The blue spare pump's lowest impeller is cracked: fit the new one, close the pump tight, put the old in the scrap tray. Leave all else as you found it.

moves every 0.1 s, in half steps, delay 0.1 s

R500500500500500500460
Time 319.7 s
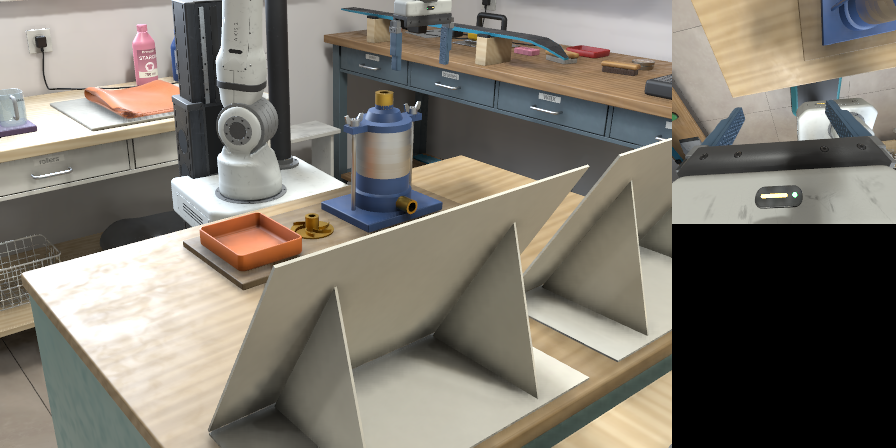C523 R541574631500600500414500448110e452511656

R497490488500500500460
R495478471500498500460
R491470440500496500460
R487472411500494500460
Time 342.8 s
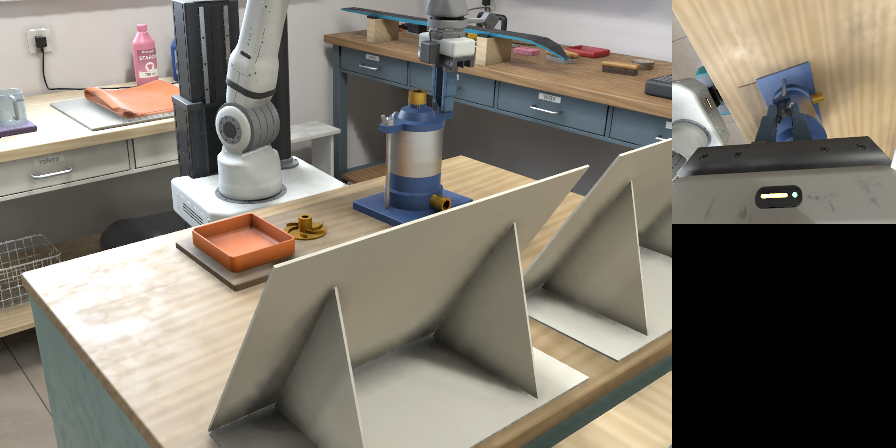C523 R547585588500600500545500411018e472515640

R500500500500462500500
R500500500500428500500
R500500500500408500500
R500500500500408500500
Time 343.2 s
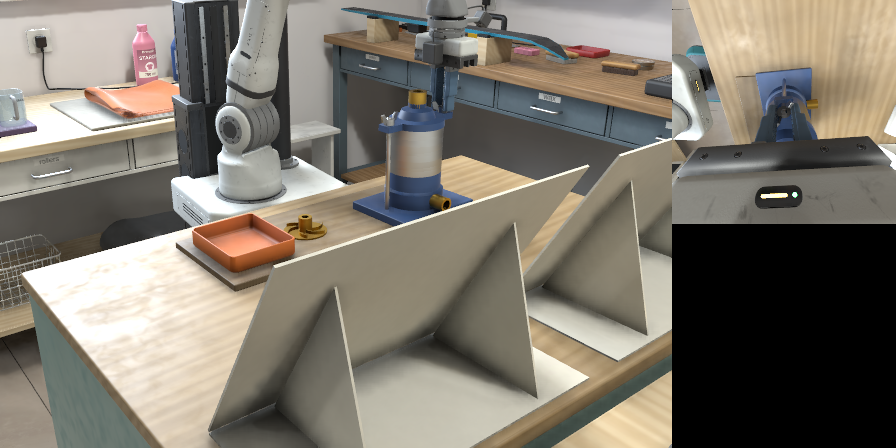C523 R547585588500600500570500428017e472515641

R500500500500408500500
R500500500500408500500
R500500500500410500500
R500500500500416500500
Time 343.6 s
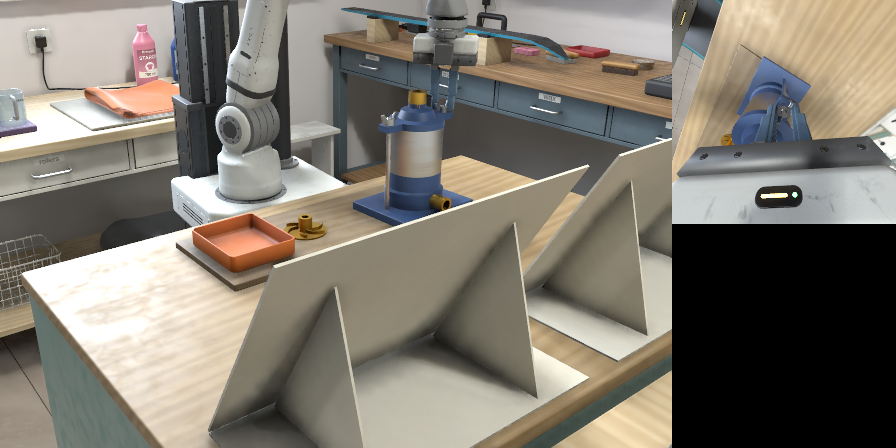C523 R547585588500600500599500483017e472515641

R500500500500444500500
hold
hold
hold
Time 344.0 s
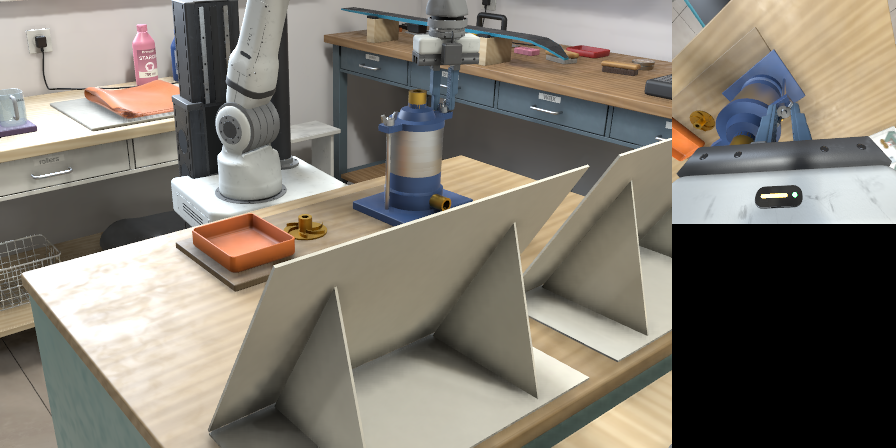C523 R547585588500600499599500515017e472515641

R500500500500500500532
hold
hold
hold
hold
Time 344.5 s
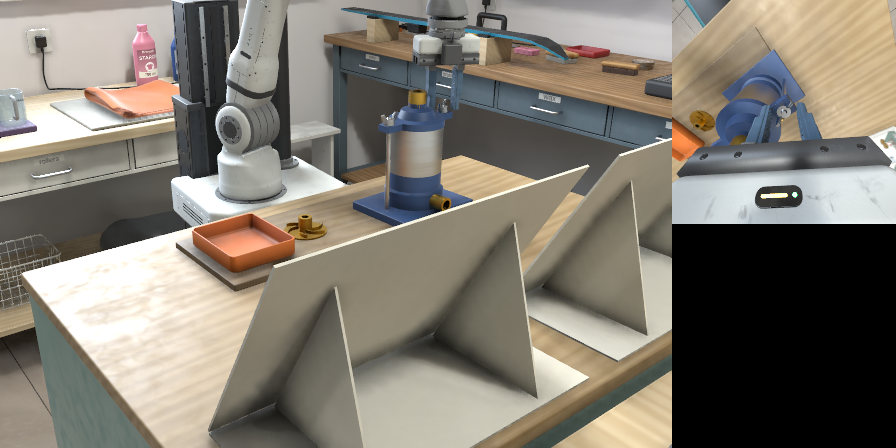C523 R547585588500600500599500516042e472515641

hold
hold
hold
R500498500500524500500
R498492501500568500500
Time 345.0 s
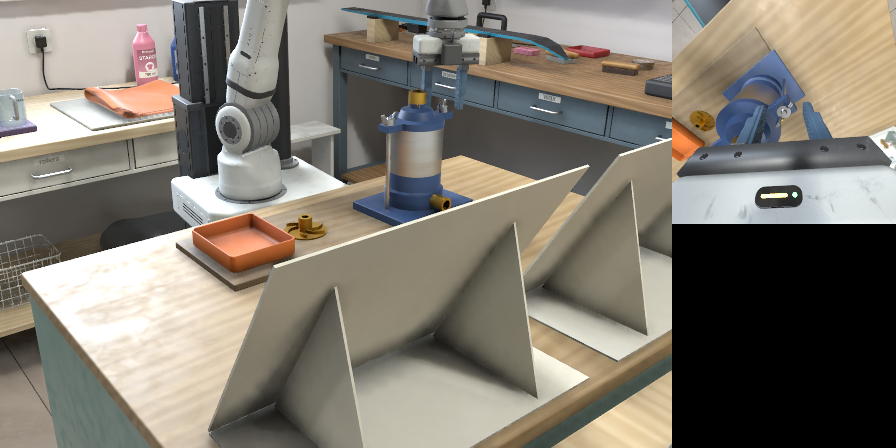C523 R547585588500600499599500515049e472515641

R498490501500604500500
R498494501500616500500
R500500500500618500500
R500500500500618500500
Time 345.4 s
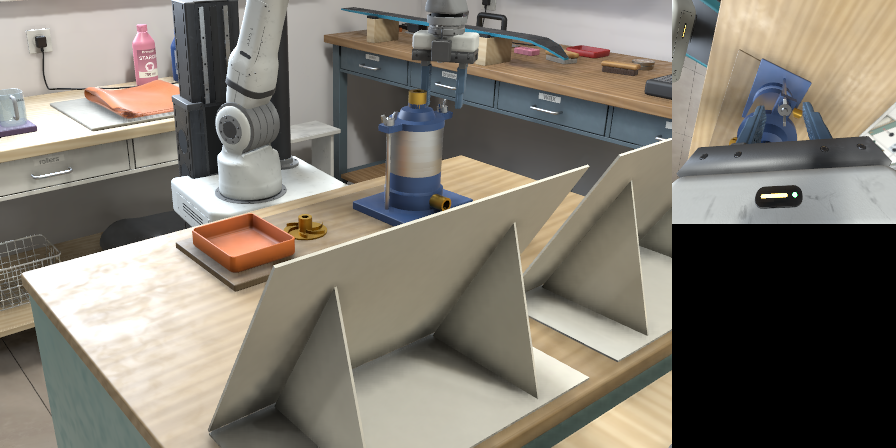C523 R547584588500600500590500457049e471515641

R500500500500620500500
R498500501500620500500
R500500500500618500500
R500500500500618500500
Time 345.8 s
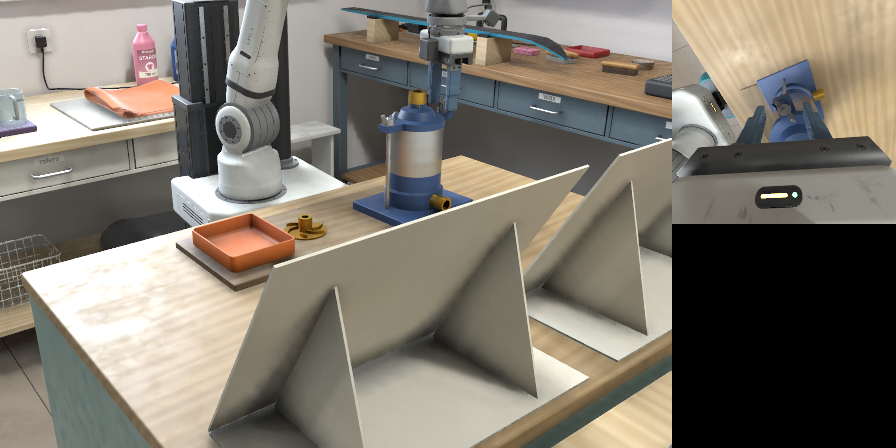C523 R547584588500600500519500402049e471514641

R500500500500618500500
R500500500500620500500
R500498500500618500500
R500498500500618500500
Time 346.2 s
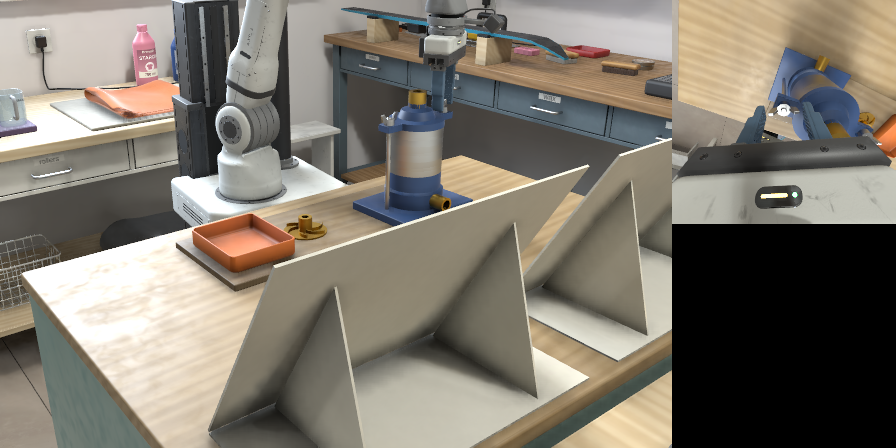C523 R547584588500600499441500419049e472515641

R498500501500594500500
R498500501500550500500
R500500500500516500500
hold
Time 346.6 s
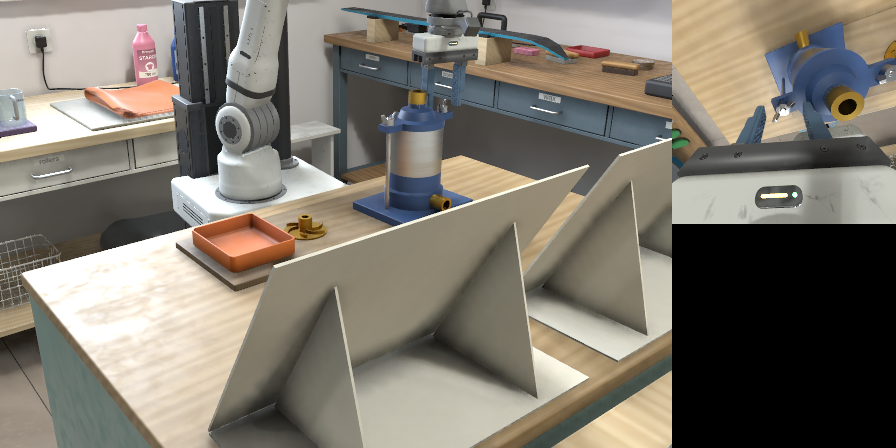C523 R547584588500600500408500460049e471514641

hold
R527504487500498500500
R553506477
R565508487501498502500
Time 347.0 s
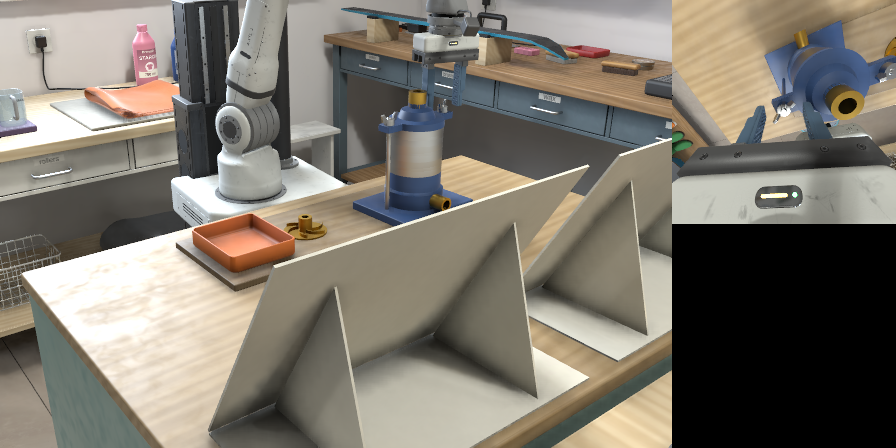C523 R548584587500600500408500461049e473515640

R553504514
R529498546
R505498562
R474498557
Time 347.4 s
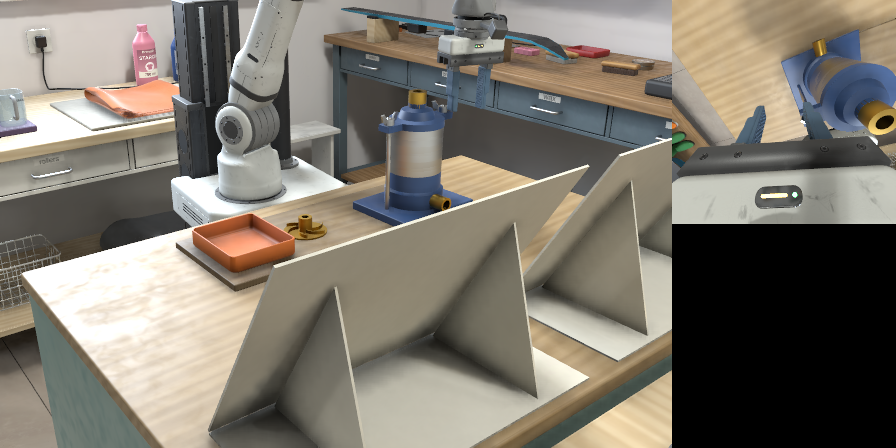C523 R559585588499600500408499460050e480518637

R453498540
R450498506
R458498473
R480500450
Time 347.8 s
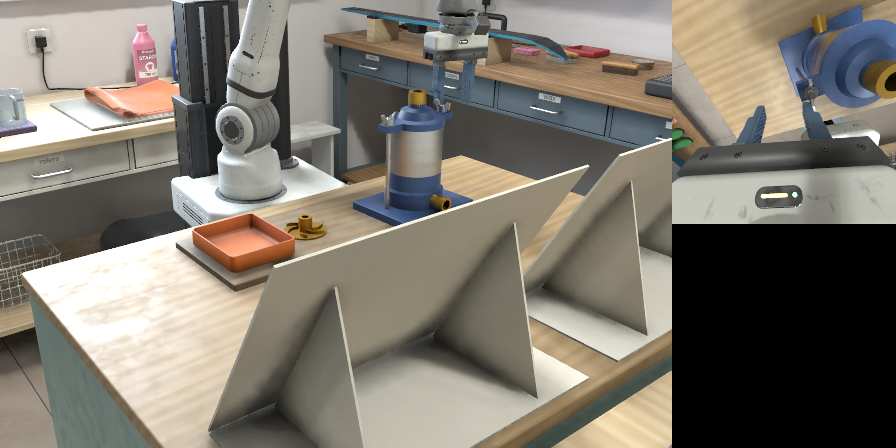C523 R552584596500600500409500460049e473514643

R504500438
R533500449
R552500469
R548500508
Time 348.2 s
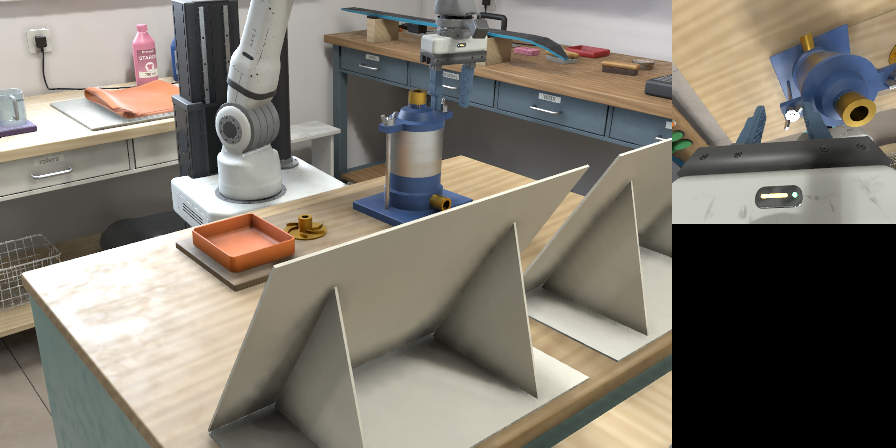C523 R552584586500600500408500460049e476516638

R534500539
R508498558
R483498561
R459498544
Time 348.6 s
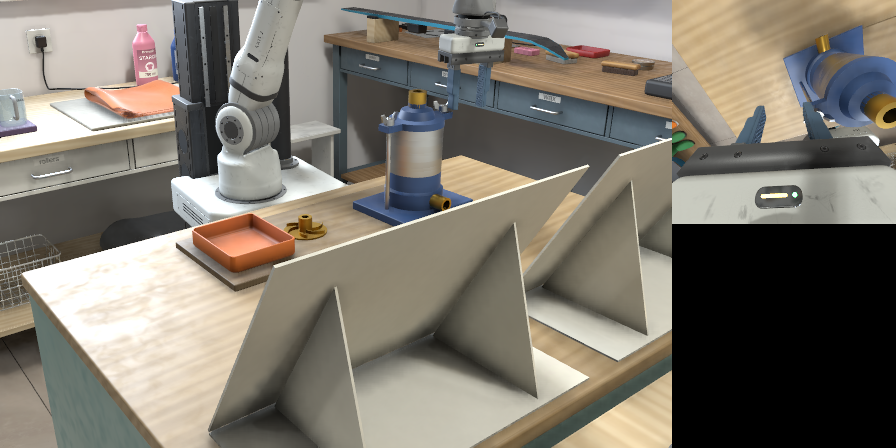C523 R558584592499600500409499460049e478516640

R449498518
R457498479
R471498452
R500500440
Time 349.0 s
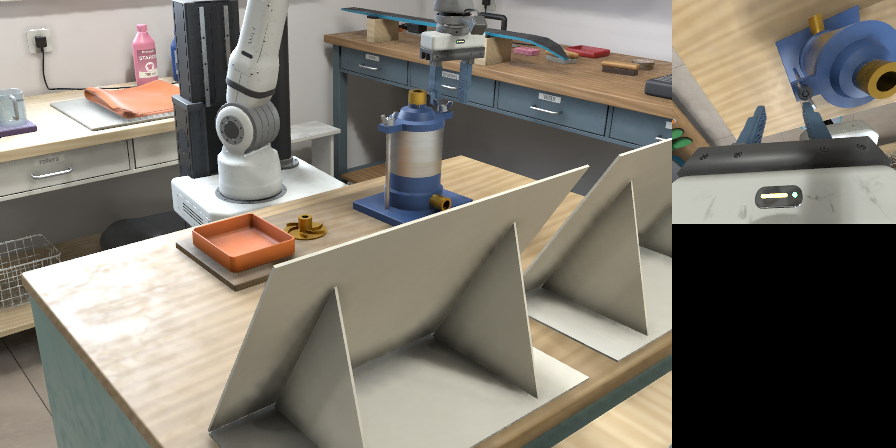C523 R551584595500600500409500459049e472514643

R526500443
R548500466
R552500497
R539500535
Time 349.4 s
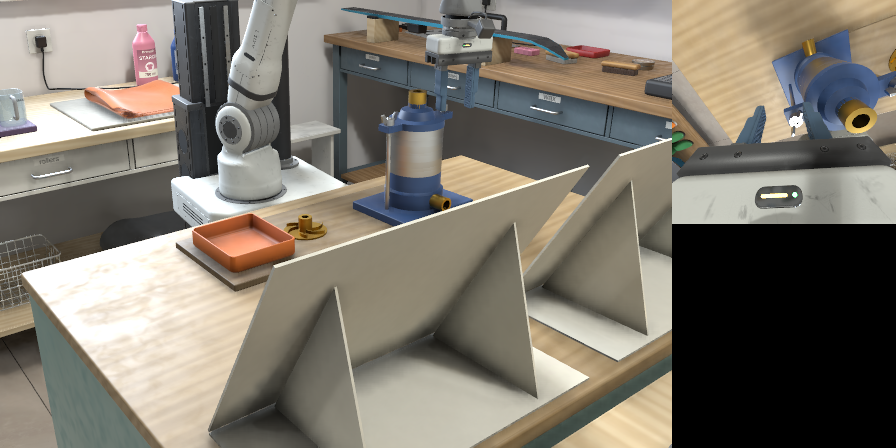C523 R554584585499600500408500460049e478517637

R518500556
R486498560
R461496549
R449498522
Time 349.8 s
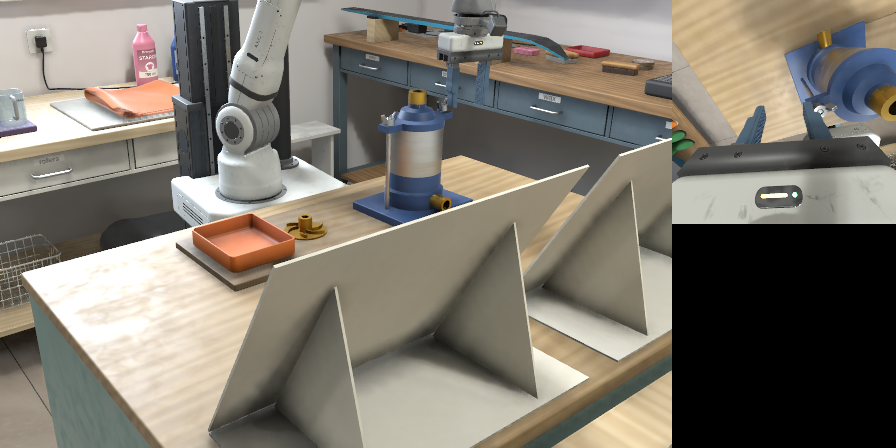C523 R558584593499600500409499460049e478517640

R451498490
R469500457
R492500442
R522500443
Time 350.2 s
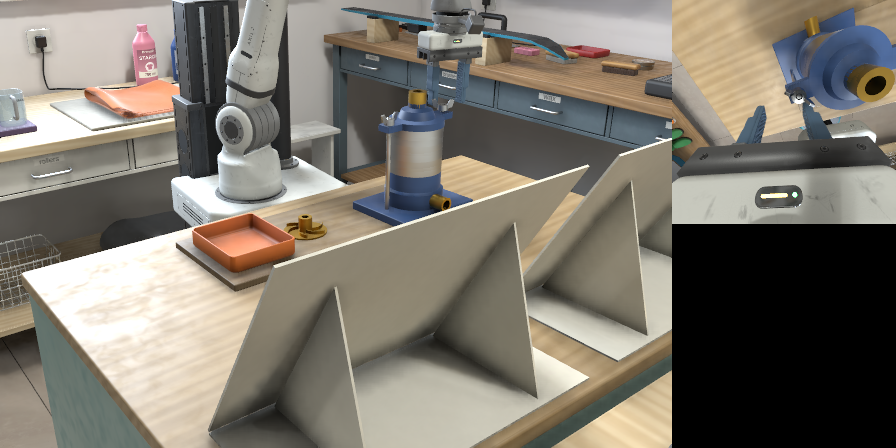C523 R549584593500600500409500460049e472514642

R544500457
R552500493
R543500526
R520500552
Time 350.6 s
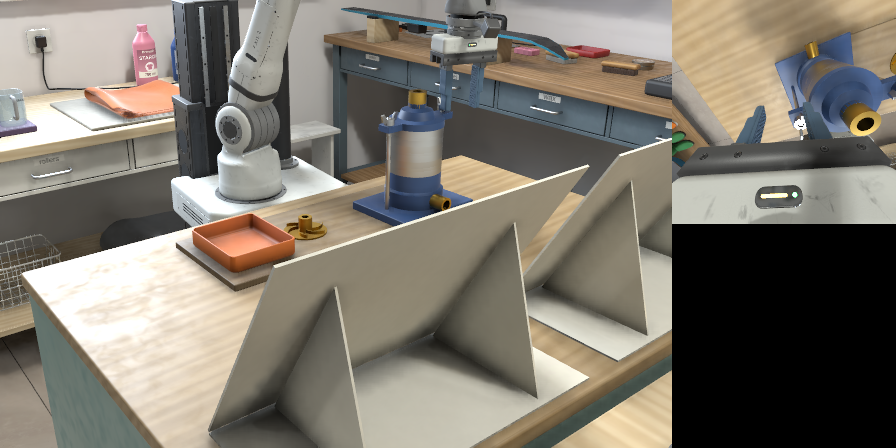C523 R556584585499600500408499460050e479518636

R494498563
R467498551
R450498530
R453498494
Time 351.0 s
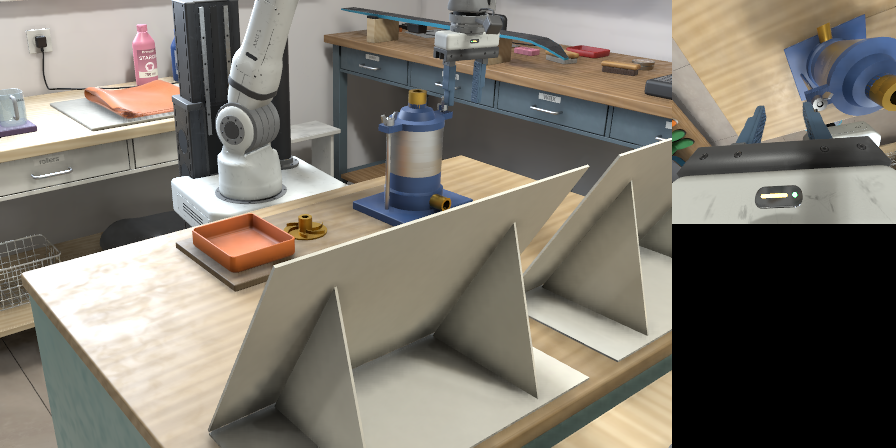C523 R555584596500600500409499460049e474515642

R462498467
R468496464
R471494476
R486496480
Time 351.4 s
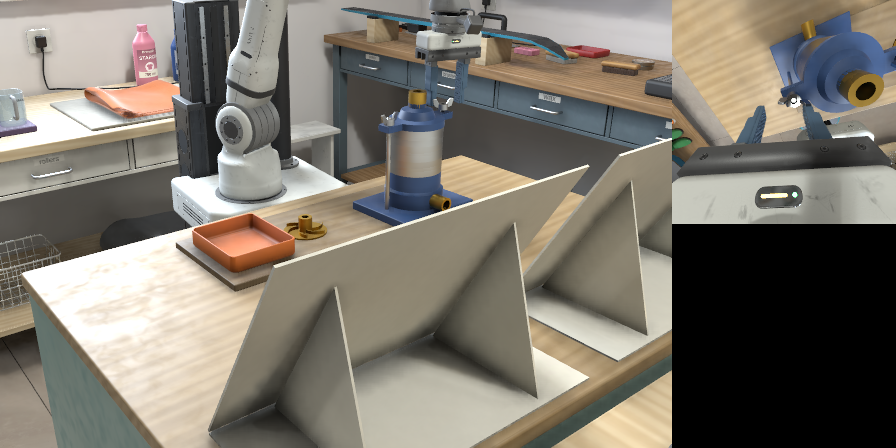C523 R547583591500600500408500460049e470514642

R503498479
R509500482
hold
R500498500
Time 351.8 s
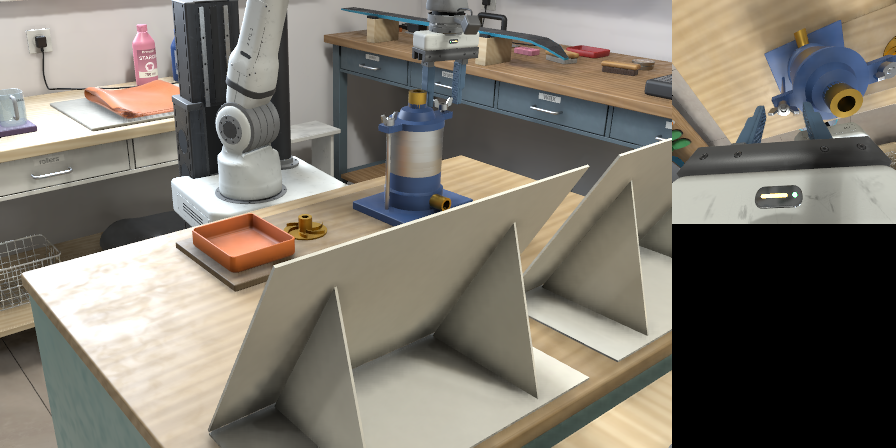C523 R547583588499600500408500460049e472515641

hold
hold
R500500500500500500478
hold
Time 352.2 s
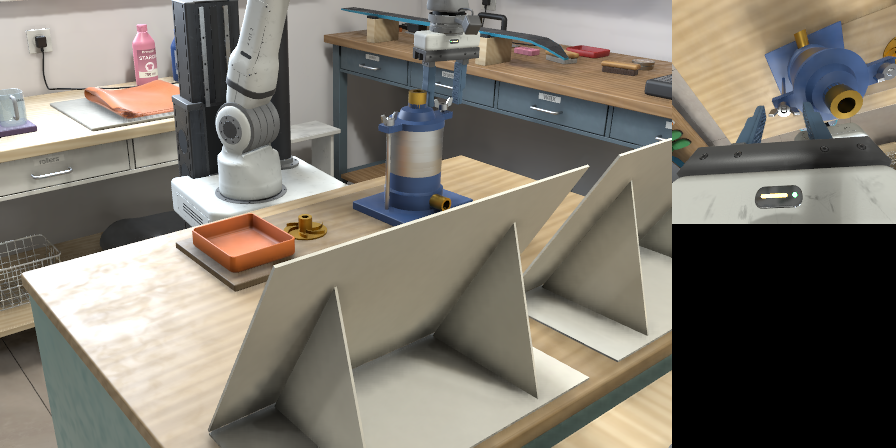C523 R547583588499600500408499460049e472515640

hold
hold
hold
hold
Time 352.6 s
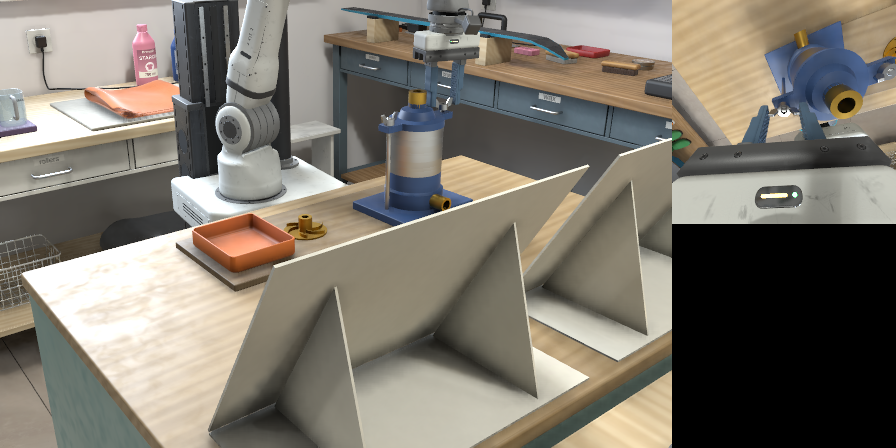C523 R547583588499600500408499460039e472515640

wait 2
R500498500500458500500
R500496500502414499500
R500494500502392499500
R500492500502398499500
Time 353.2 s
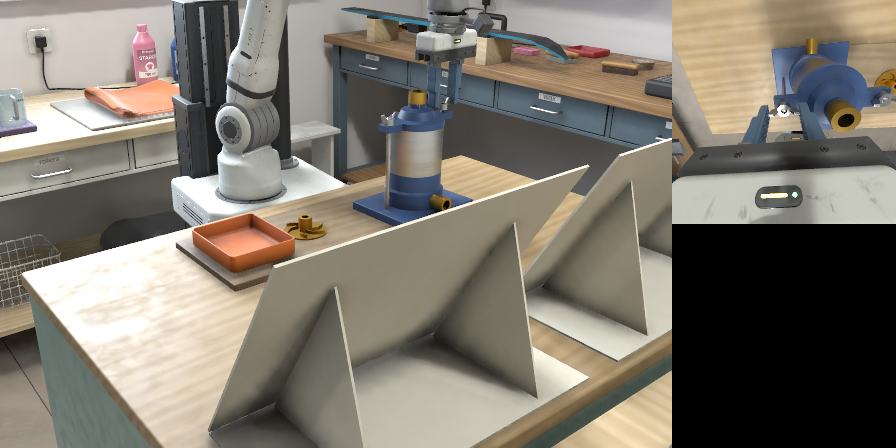C523 R547583588499600500436500423039e472515640

R498494501501432497500
R500500500500472500500
R500500500
hold
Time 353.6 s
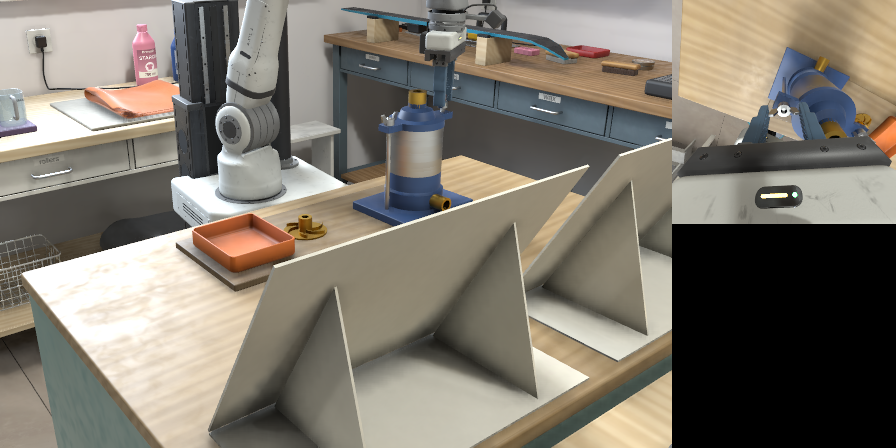C523 R547582588500600500462500408039e472515641

R498500501500500500500
R498492501
R500476500
R510472511500504500500
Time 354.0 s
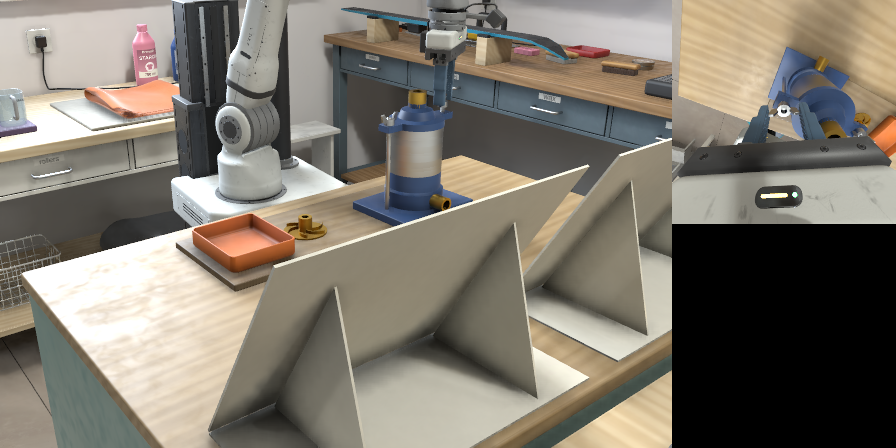C523 R547580588500600500462500408039e472515641

R526482527500514500500
R543506548500524500500
R554530558500530500500
R556550562500530500500
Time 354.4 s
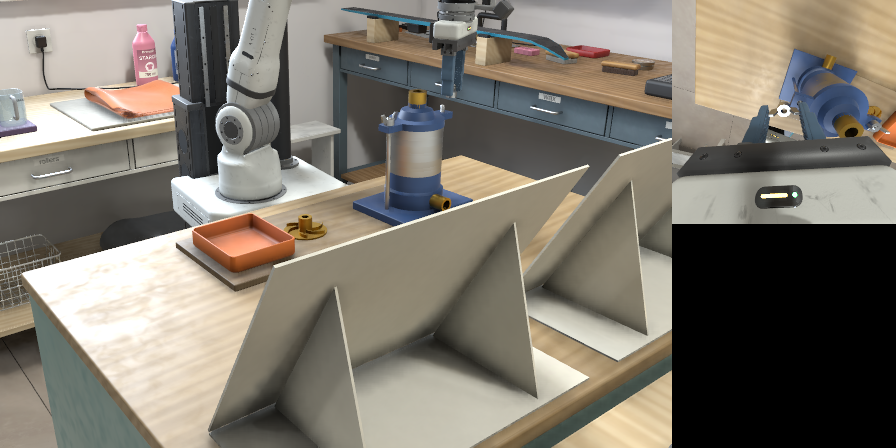C523 R553579594500600500452500412039e473515641

R553560561500530500500
R549568556500528500500
R544574550499524498500
R538582544501520497500
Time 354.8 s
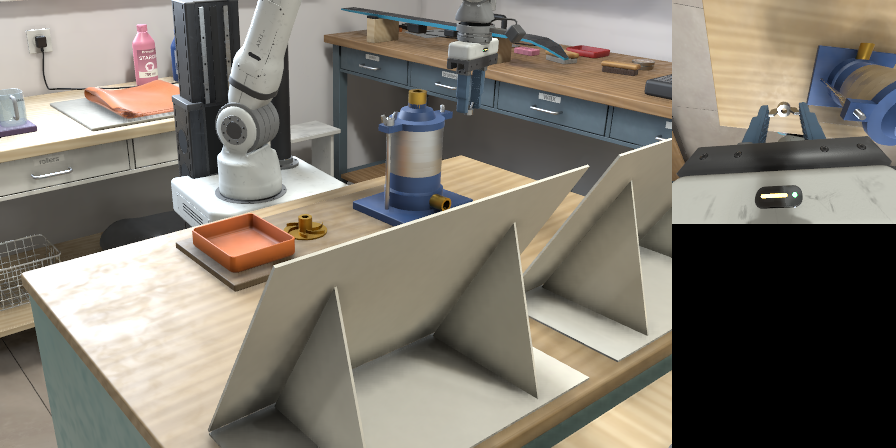C523 R564592606499600500435499424039e480517643

R533586537502518499500
R528590531500516500500
R523594525500514500500
R515592517
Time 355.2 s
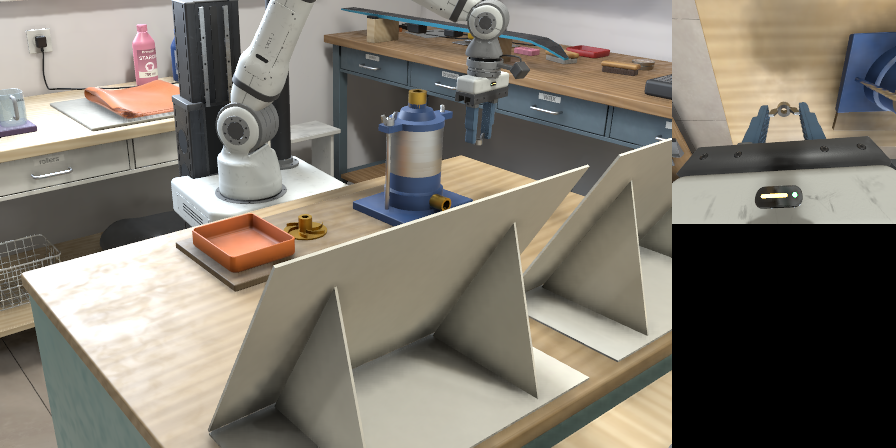C523 R570610613499600500426499433039e487519643

R508590512499504498500
R503578507500502500500
R501558502500502500500
R500536500
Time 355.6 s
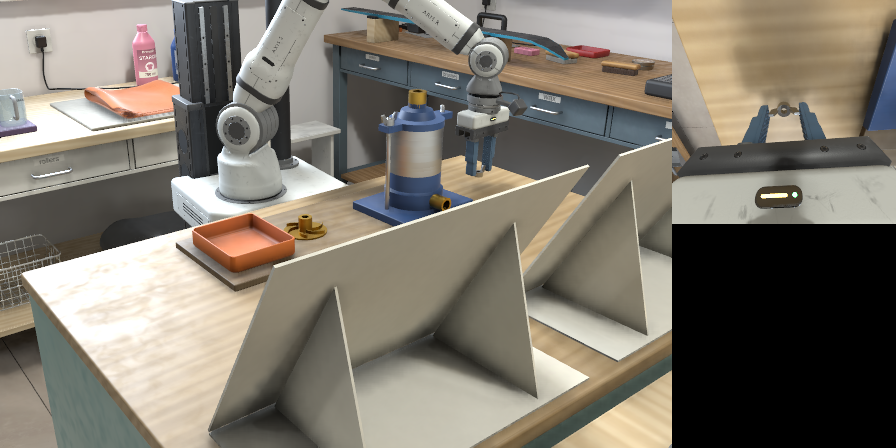C523 R572627616499600500424499435039e495523641

R498524501
R500512500
hold
hold
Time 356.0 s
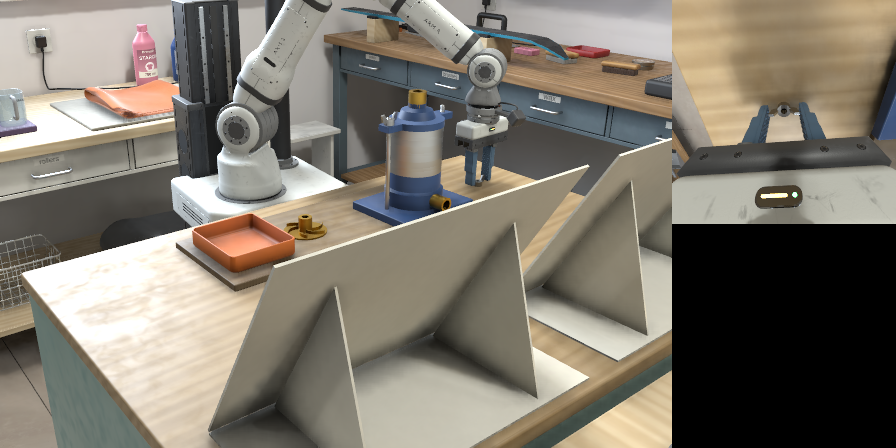C523 R572631615500600500424500435039e497524641

R500500500
hold
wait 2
R500500500500500500510
hold
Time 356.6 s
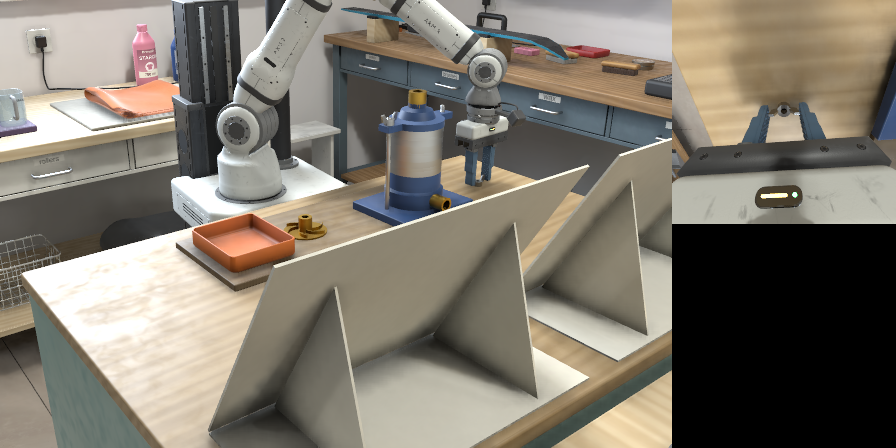C523 R572631615500600500424500435039e497524641

hold
hold
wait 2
R500482500
R499462498
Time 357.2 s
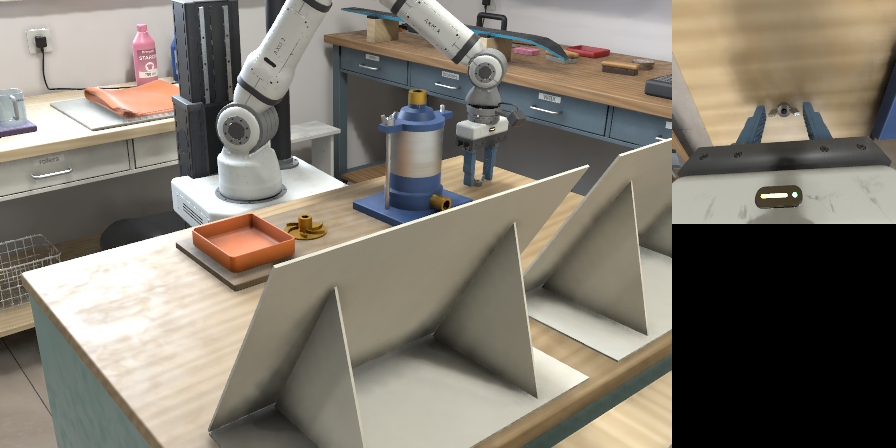C523 R572631615500600500424500435049e497524641

R498430496
R496410495
R490396489
R481394483
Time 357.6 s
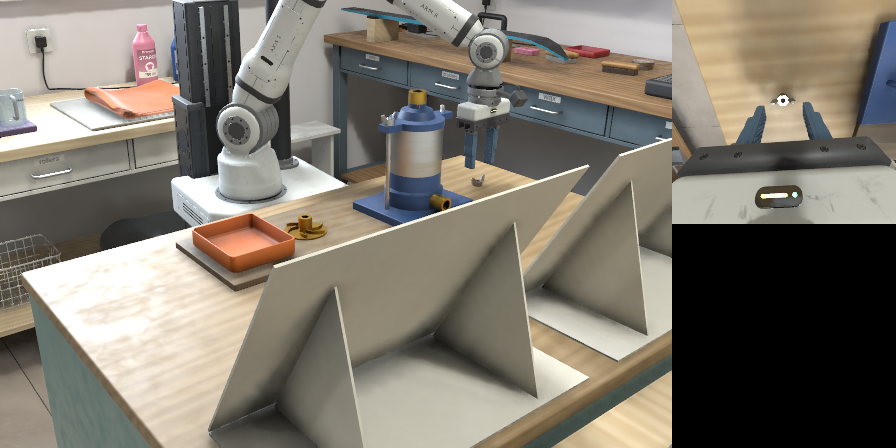C523 R572619615500600500424500435049e492521642

R475396474
R468398469
R461406461
R454412453
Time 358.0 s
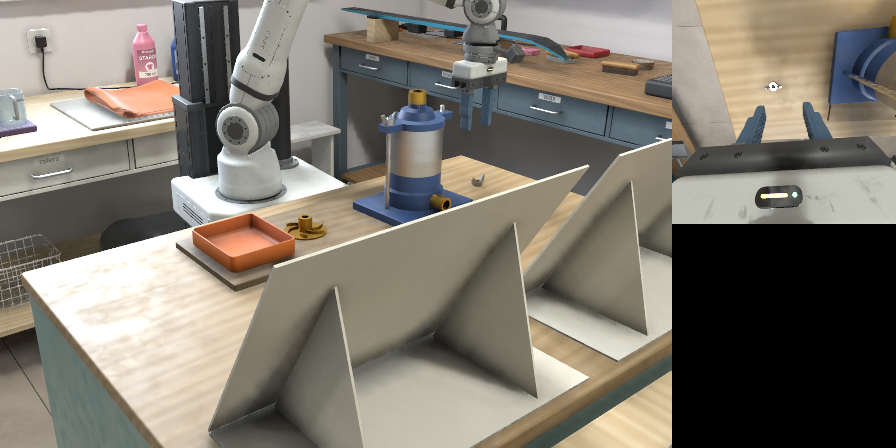C523 R566595609500600500424500435049e481517643

R446420446
R439426442
R435438438
R432446432
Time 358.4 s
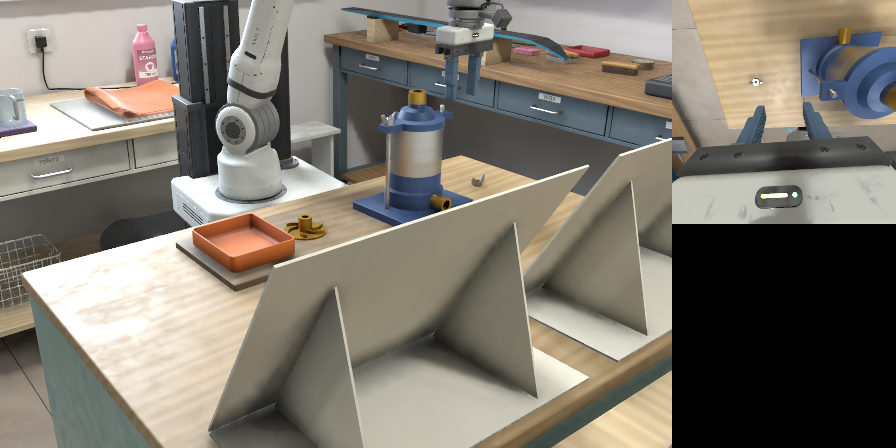C523 R555579598500600500424500435049e473514643

R429454430
R425462427
R423472426500500500500
R422482424
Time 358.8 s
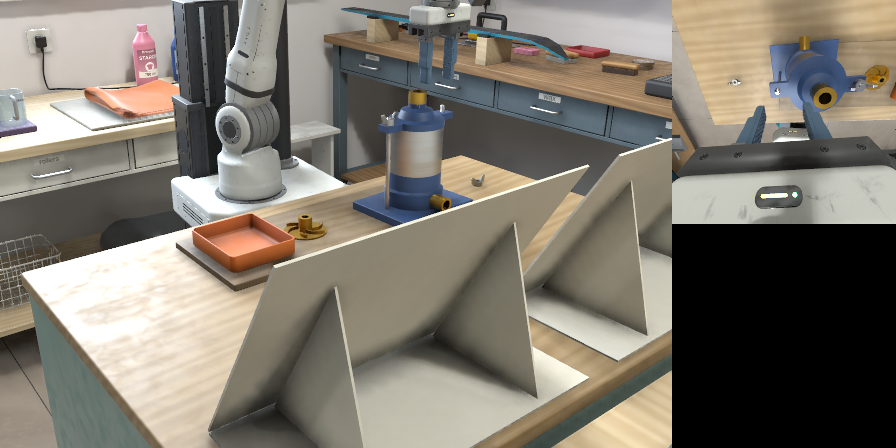C523 R542571586500600500424500435049e468514642

R422496424
R425510427
R443524445
R464530466
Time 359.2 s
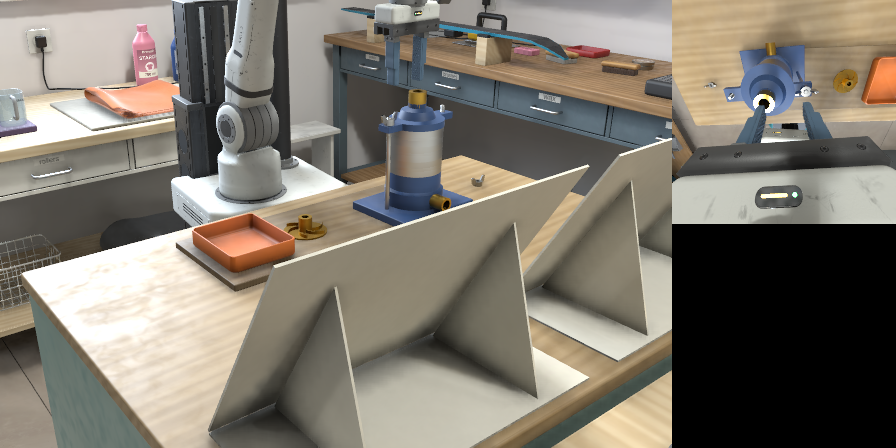C523 R526570571500600500424501435049e464513639

R486524485
R494514492
hold
hold
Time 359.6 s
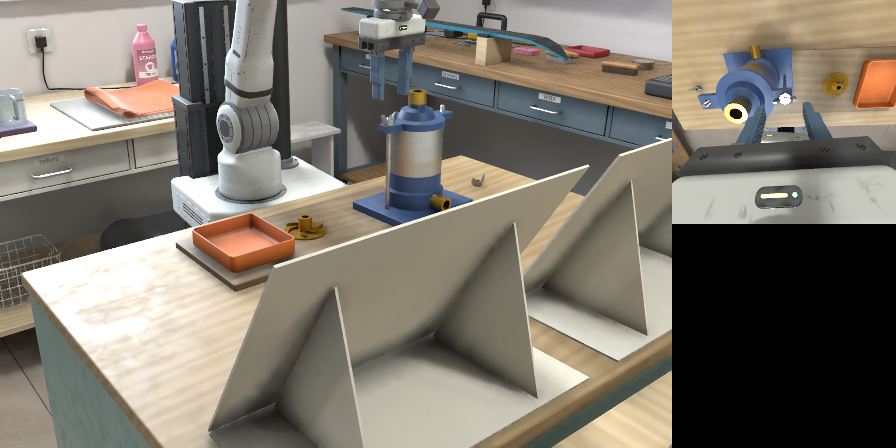C523 R522574566500600500424500435049e464513638

hold
R498524501500494500500
R496546502500490500500
R496552502
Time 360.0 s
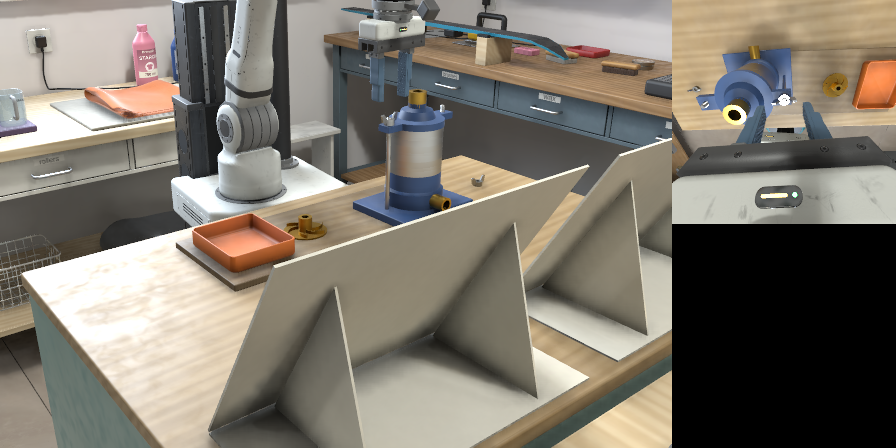C523 R521576566500600500425500434049e464513638

R500536500
R500520500
hold
hold
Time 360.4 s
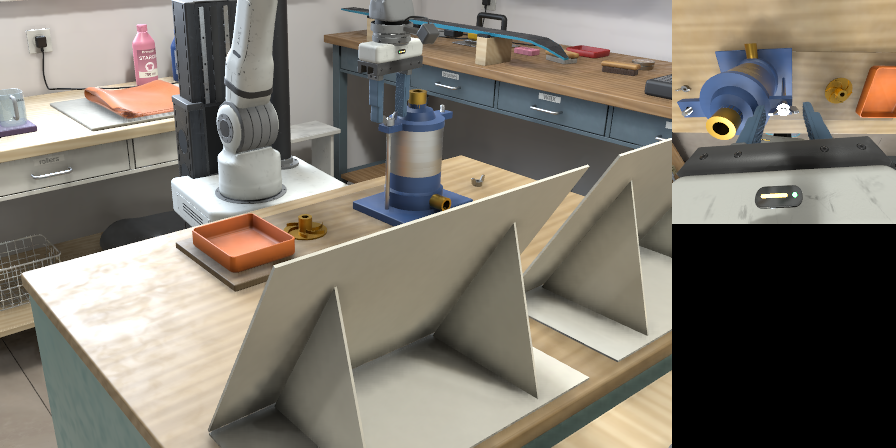C523 R521584566500600500427500432049e464514638

hold
hold
R500500500500500500478
hold
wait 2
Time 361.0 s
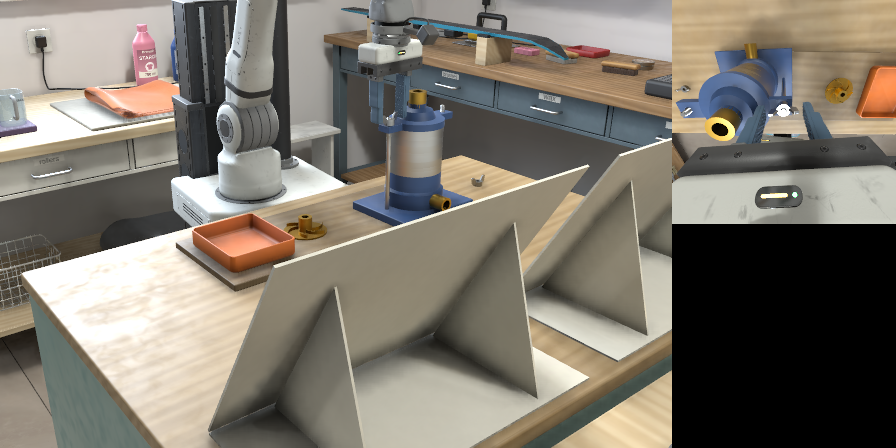C523 R521584566500600500427500432043e464514638

hold
hold
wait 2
R500498500500468500500
R500498500500438500500
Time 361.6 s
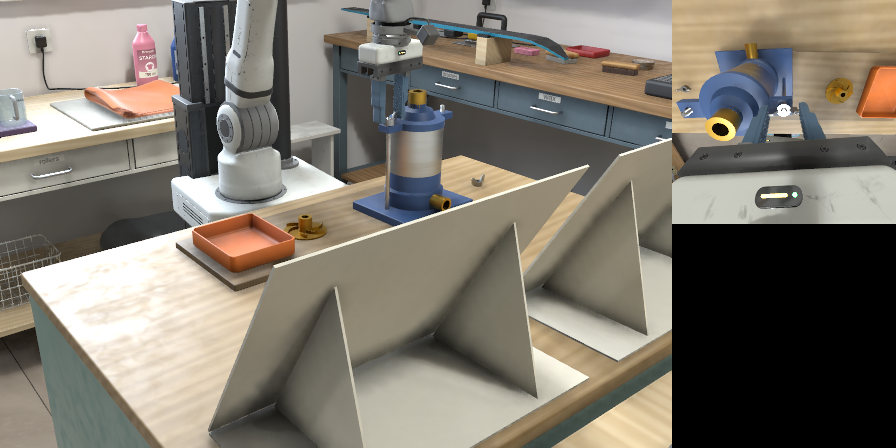C523 R521584566500600500427500432039e464514638

R500498500500422500500
R500498500500426500500
R500498500500452500500
R500498500500480500500
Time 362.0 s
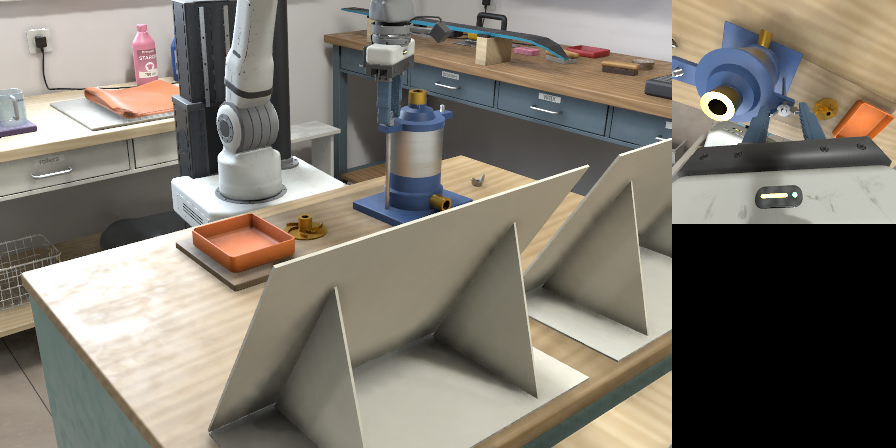C523 R521584566500600500470500405039e464514638

hold
hold
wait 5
R500498500500500500510
hold
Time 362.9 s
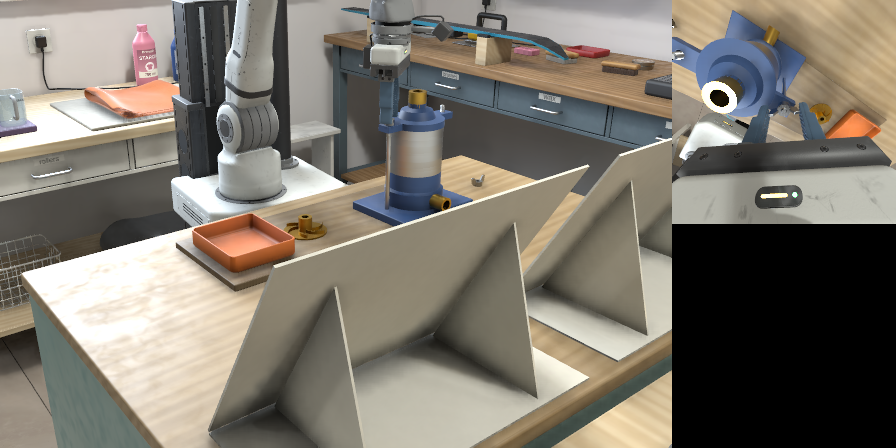C523 R521584566500600500473500404039e464514638

hold
hold
hold
hold
R498500501500524500500
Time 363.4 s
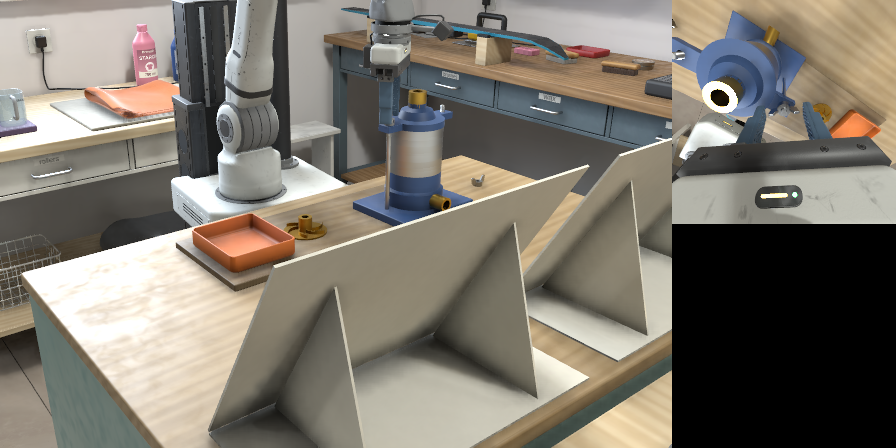C523 R521584566500600500473500404049e464514638

R498498501500568500500
R500498500500604500500
R500500500500616500500
R500500500500592500500
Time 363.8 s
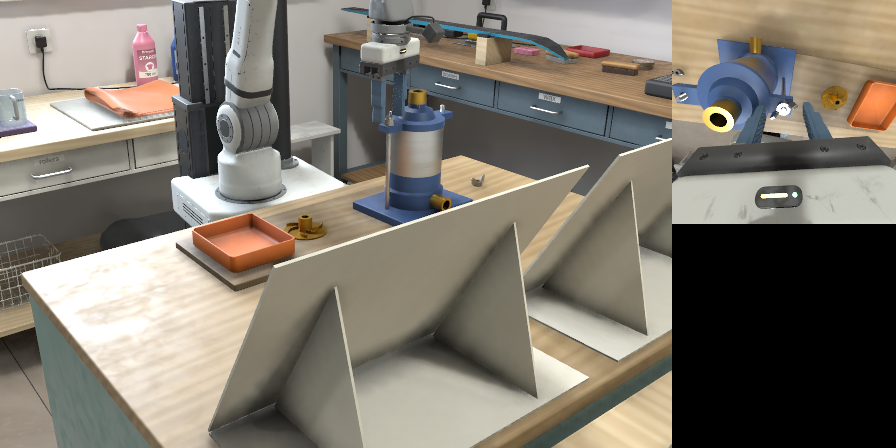C523 R521584566500600500430500428049e464514638

R500500500500550500500
hold
hold
hold
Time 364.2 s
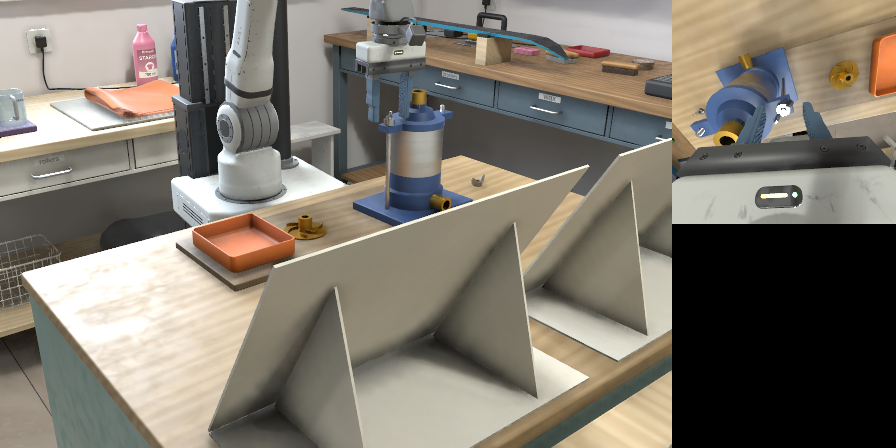C523 R521584566500600500411500454049e464514638

R473502513
R446504521
R435502509
R449500482
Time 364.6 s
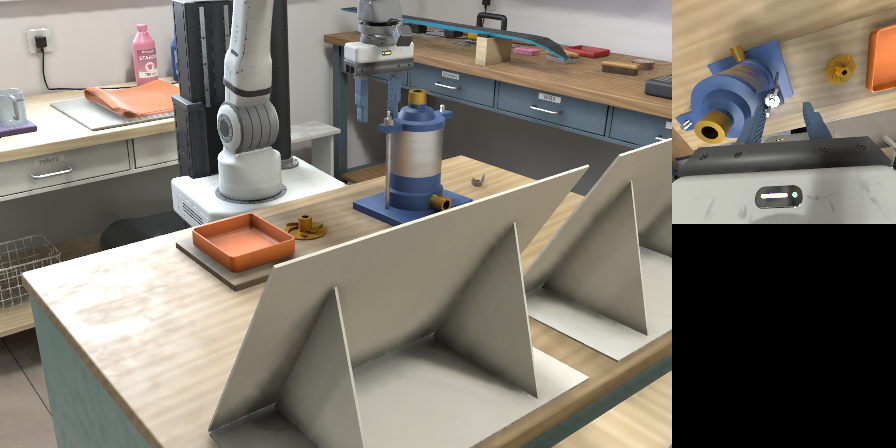C523 R515584568500600500411500454049e461513641

R476500454
R500500440
R529500444
R546500462
